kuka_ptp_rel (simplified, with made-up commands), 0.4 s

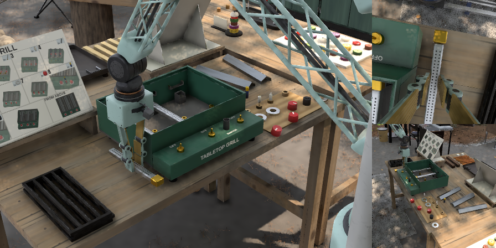R joints -14 45 103 0 31 11, 788 183 64, 1 0 -100, -5 100 0, 23. Torso joints 148. Base. Camera -400 969 1043, 66 -55 -51, -65 -76 -2

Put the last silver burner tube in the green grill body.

PTP_REL {A1 0.64, A2 -6.02, A3 -1.84, A4 0.04, A5 7.89, A6 -0.68}
GRIP(0.5)
